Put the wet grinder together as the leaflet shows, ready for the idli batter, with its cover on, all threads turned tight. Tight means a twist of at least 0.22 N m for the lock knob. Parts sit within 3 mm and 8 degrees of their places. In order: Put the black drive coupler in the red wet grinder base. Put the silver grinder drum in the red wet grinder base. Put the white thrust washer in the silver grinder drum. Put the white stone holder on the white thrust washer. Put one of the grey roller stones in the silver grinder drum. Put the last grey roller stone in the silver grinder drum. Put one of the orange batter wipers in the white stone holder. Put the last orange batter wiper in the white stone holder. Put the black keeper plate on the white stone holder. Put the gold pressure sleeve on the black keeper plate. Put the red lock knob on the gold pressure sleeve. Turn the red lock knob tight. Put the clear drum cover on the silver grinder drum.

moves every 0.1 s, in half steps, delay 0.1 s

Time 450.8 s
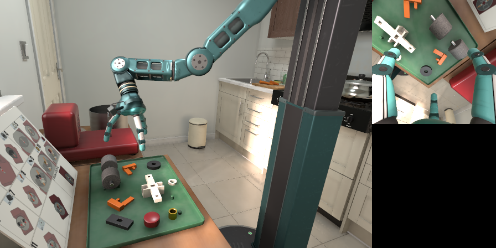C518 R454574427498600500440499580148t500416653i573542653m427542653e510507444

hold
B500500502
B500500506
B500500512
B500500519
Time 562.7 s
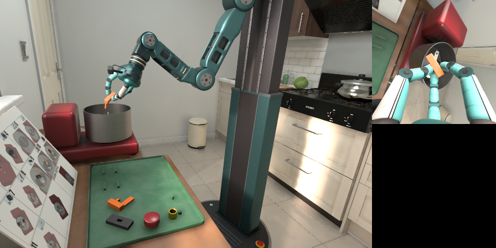C518 R427542464440577521489466593014t500489651i520512654m490506652e513524484

R432490540445556500500
R433494541444556497500
R437502538446556496500
R442510537449554495500
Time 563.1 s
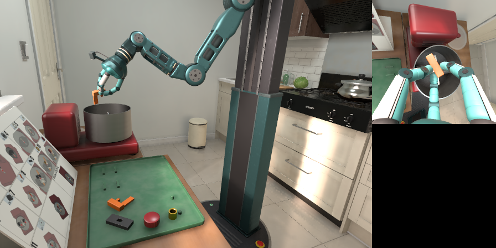C518 R413541472449586511529505596014t500489651i520512654m490506652e506520490

R455524529458546495500
R467536522469534496500
R482550509483518498500
R495560502
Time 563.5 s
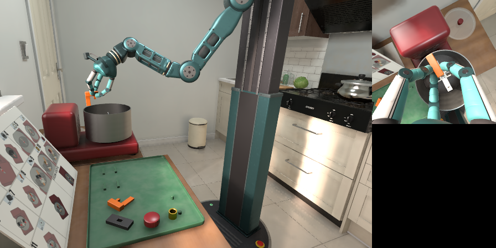C518 R403548478455589500557529577014t500489651i520512654m490506652e503519493

R501568498
R499566497
R499564497
R498560499
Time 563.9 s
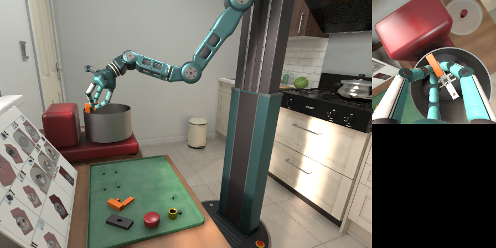C518 R403560478455589500557529577014t500489651i520512654m490506652e505520493

R500548500
R500532500
R502516501
hold
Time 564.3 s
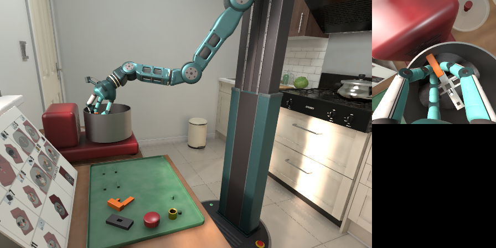C518 R403569478455589500557529577014t500489651i520512654m490506652e505520493

R500500500500502500500
hold
hold
R500498500
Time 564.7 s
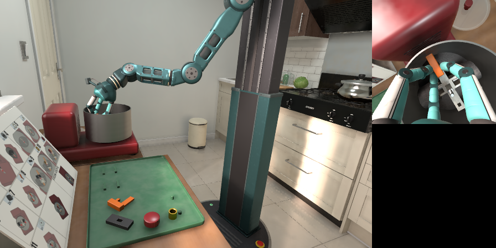C518 R403570478455589501557529577014t500489651i520512654m490506652e505520492

hold
R500502500
R501510498502498501500
R501516498
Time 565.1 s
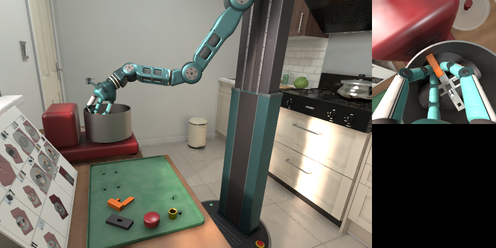C518 R403570478454589501557529577014t500489651i520512654m490506652e505520492

R501518498
R501518498
R501516498499498502500
R501512498499496502500
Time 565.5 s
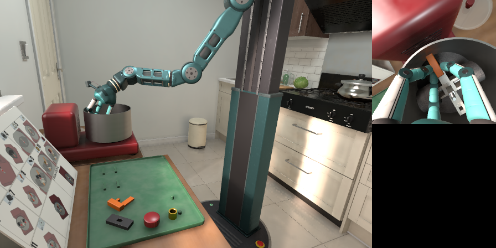C518 R403573477454589501557528577014t500489651i520512654m490506652e505520492

R502506501
Rt500498501i494496497m498501500
Rt500497503i492495497m497502501
Rm496502502
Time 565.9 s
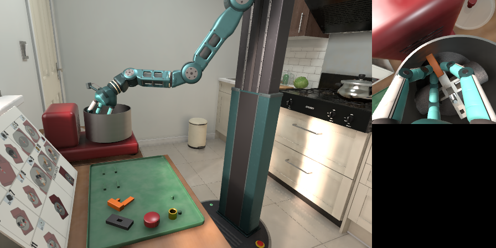C518 R403574477453588500555529578014t500488652i520512654m490506652e505520493

Rm496502502
Rt500501500
Rt500503498m497502502
Rt500496499i497498498m494503502
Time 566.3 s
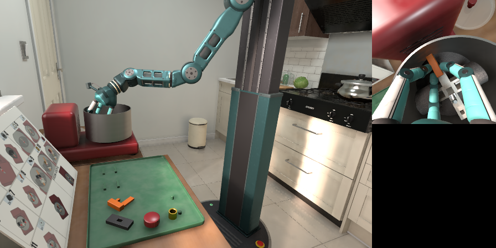C518 R403574477453588500555529578016t500486654i520511654m489506652e505520493

Ri499499498m495503501
Rt500496499i500500499
Rt500495499i502501500m495503501
Rt500494500
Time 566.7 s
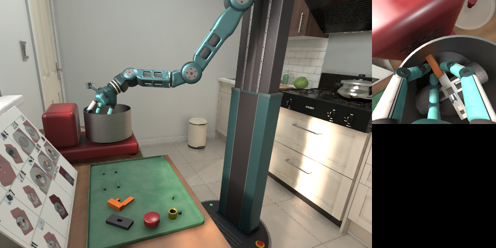C518 R403574477453588500555529578020t500482653i520512653m489507652e505520493

Rt500497501i502501501m494503502
Rt500501502i501500501m494503503
Rt500504501m496502502
Rt500502501i499499500m497502502
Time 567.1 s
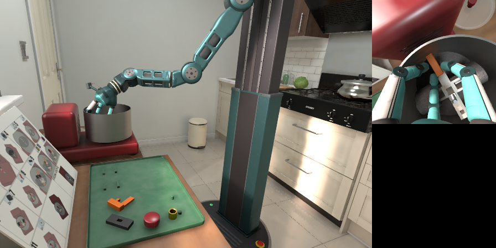C518 R403574477453588500555529578023t500480654i522513655m488507651e505520493

Rm498501502
Rt500499500m499500502
hold
hold
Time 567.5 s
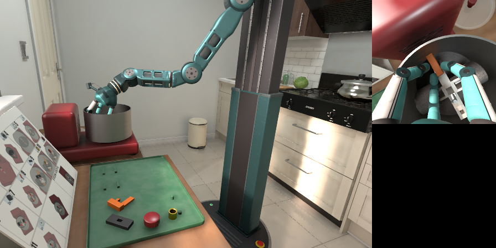C518 R403574477453589500555529578022t500481654i522513655m489506652e505520493

Rm497502502
R498490499t500498498i496498497m491505500
R498472499t500492498i501500497m484509500
R498446499t500487499i507504498m480512499
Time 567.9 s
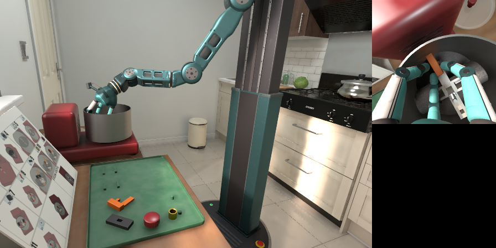C518 R404573477454589500555529578025t500479653i520512653m485509652e506521493

R498422499t500484500i514508500m483510500
R506410487504490500500t500483500i516509500m485508500
R518410467509472500500t500487500i513507501
R530426441513454500500m494503500
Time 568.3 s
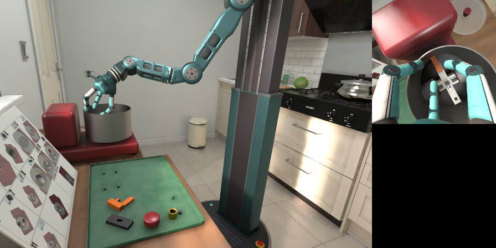C518 R404557475453588499551528582064t500460653i534520652m465520652e505520492

R540444422517444502500
R549462408516438503500i501501500
R551472403516436503500
R552480401516436503500
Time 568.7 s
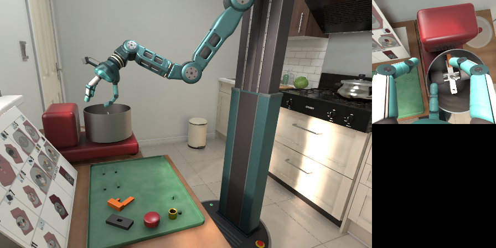C518 R413546459454588491514518597074t500455653i539523653m461523652e504520488

R552484401513438504500
R552488401513438504500
R552492401513438506500
R552496401513438506500
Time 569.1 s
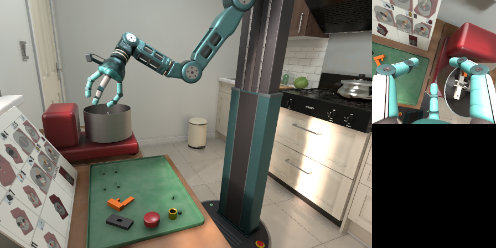C518 R424543438457588481470506595074t500455653i539523653m461523652e503518481

R554498402512440508500
R554500402512440508500
R554502402511440510500
R552504401513438511500
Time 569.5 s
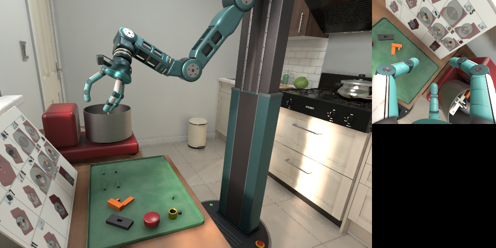C518 R436543417462588471432495573074t500455653i539523653m461523652e502514471

R551508403512438512500
R550510406510440511500
R549514413509442513500
R541518424507448512500
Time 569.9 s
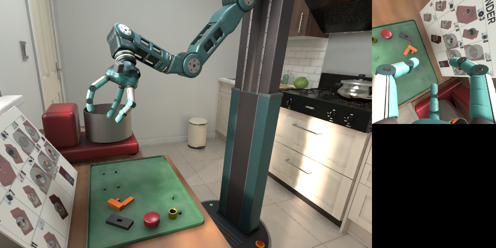C518 R446545397469587463409483537074t500455653i539523653m461523652e501509459

R534520439506456512500
R523518458505468509500
R514518476503484504500
R505514489502494501500
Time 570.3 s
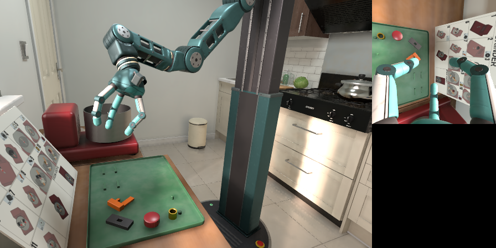C518 R453549385473587458404474508074t500455653i539523653m461523652e501505453

hold
hold
hold
R500502500
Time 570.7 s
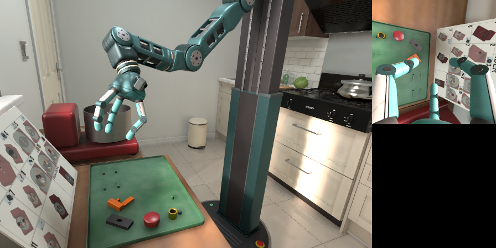C518 R453550384474587458404474507074t500455653i539523653m461523652e501504452

R500510500e500512500
R500522500e500526500
R500536500e499538502
R500544500e501544503
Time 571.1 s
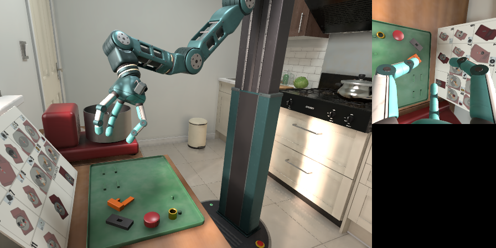C518 R453555384474587458404475507074t500455653i539523653m461523652e501509452

R500554500e501548503
R500556500e501548503
R500552500e501546503
R500546500e501544503
